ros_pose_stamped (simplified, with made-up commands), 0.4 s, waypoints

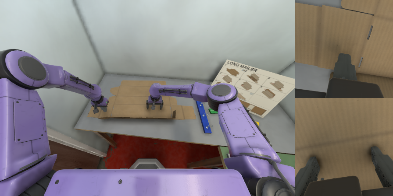R 540 -56 14, -1 0 -100, -2 -100 0, 93. L 502 317 45, 1 0 -100, -2 -100 0, 0. Base. Head 0 53. Camera 125 0 685, 60 0 -80, 0 -100 0
right_pose: {position: {x: 0.5398, y: -0.0559, z: 0.0142}, orientation: {x: 1.000, y: -0.012, z: -0.003, w: 0.002}}
right_gripper: {position: 0.0935}
left_pose: {position: {x: 0.5016, y: 0.3167, z: 0.0453}, orientation: {x: 1.000, y: -0.012, z: 0.005, w: 0.002}}
left_gripper: {position: 0.0000}
base: {forward: 0.0000, left: 0.0000, turn_left: 0.000}
head: {pan: -0.001, tilt: 0.921}

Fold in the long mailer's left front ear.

right_pose: {position: {x: 0.5390, y: -0.0565, z: 0.0059}, orientation: {x: 1.000, y: -0.013, z: -0.002, w: 0.001}}
right_gripper: {position: 0.0940}
left_pose: {position: {x: 0.4092, y: 0.3450, z: 0.0340}, orientation: {x: 0.998, y: -0.012, z: 0.060, w: -0.015}}
base: {forward: -0.0001, left: 0.0000, turn_left: 0.000}
